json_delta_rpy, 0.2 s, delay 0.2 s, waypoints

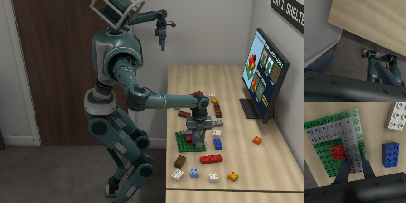R 372 -461 29, 1 -1 -100, 100 -8 1, 31. L 331 399 202, 1 0 -100, 0 -100 0, 110. Base. Camera 3 -1720 934, 11 87 -47, 99 -13 -1

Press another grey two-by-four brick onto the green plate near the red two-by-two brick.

{"right": {"position": {"x": 0.1, "y": 0.0, "z": -15.2}, "rotation": {"roll": -0.1, "pitch": 0.2, "yaw": 0.0}, "grip": 0.00}, "left": {"position": {"x": 0.6, "y": -0.6, "z": -0.2}, "rotation": {"roll": -0.1, "pitch": 0.4, "yaw": 0.0}}, "base": {"forward": 0.1, "left": 0.0, "turn_left": 0.0}}
